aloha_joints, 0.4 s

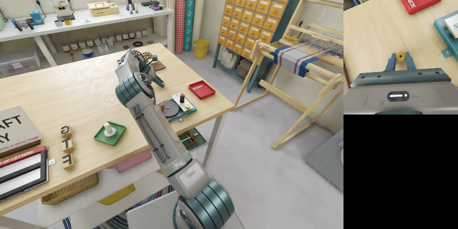R joints -16 64 -37 49 -7 80 101, 706 -117 21, -15 -63 -76, -97 24 0, 25. Torso joints 415. Base. Head -23 47. Camera -18 120 568, 63 -26 -73, -38 -92 0
[-0.279, 1.125, -0.650, 0.857, -0.118, 1.396, 1.760, 0.23, 0.415, 0.000, 0.000, 0.000, -0.394, 0.826]

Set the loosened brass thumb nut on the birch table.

[-0.280, 1.126, -0.649, 0.865, -0.117, 1.387, 1.763, 0.00, 0.415, 0.000, 0.000, 0.000, -0.393, 0.824]
